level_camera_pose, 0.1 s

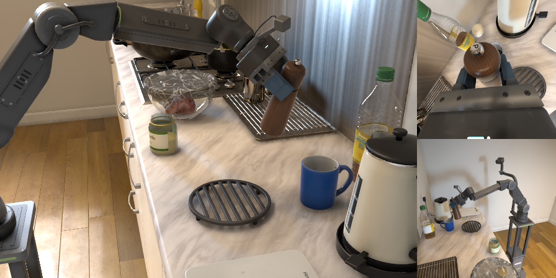R 158 306 924, 71 65 -27, -47 15 -87, 46. Camera 567, -1 42 91, 100 2 0
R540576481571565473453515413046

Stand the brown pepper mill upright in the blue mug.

R547578478579554472461510408036
